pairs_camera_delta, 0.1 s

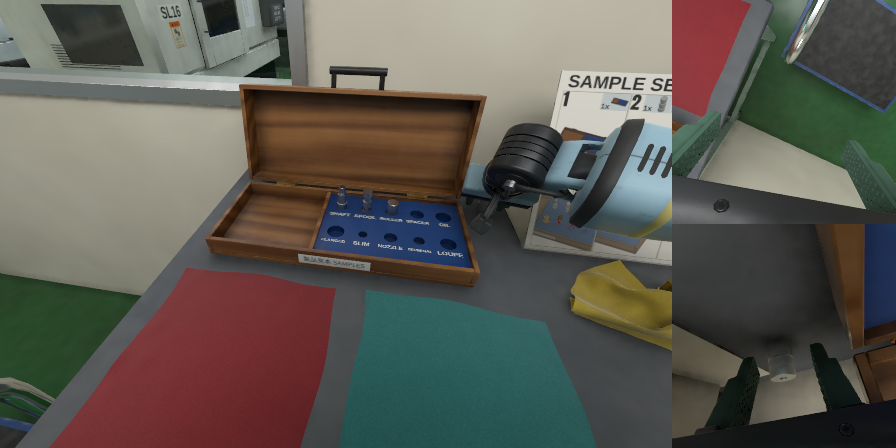R 305 -45 577, 25 20 95, -92 -24 30, 48. L -406 -26 219, 0 77 64, -100 6 -7, 110. Base. Head -5 40. Camera 370, 0 -77 -64

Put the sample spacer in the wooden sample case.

R: position x=+2 y=-4 z=+6 rotation rx=+0.4 ry=-0.3 rz=+0.3 | L: position x=+0 y=+0 z=+0 | base forward=+0 left=+0 turn_left=+0.0 | head pan=+0.2 tilt=-0.1
